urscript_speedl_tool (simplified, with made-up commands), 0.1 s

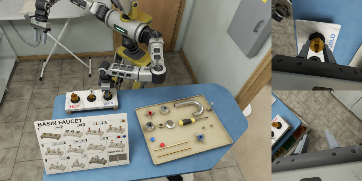R -556 744 1004, -20 88 -43, -90 0 43, 52. L -132 939 765, 0 100 0, 2 0 -100, 39. Base. Camera 1040, 4 76 64, 100 -5 0

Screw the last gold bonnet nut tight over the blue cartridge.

right: speedl(in_tool([0.000, 0.000, 0.000, 0.00, 0.00, 0.00]), a=5)
right: rq_move(135)
left: speedl(in_tool([0.000, 0.000, 0.000, 0.00, 0.00, 0.00]), a=5)
left: rq_move(132)
set_base([0.000, 0.000, 0.00])
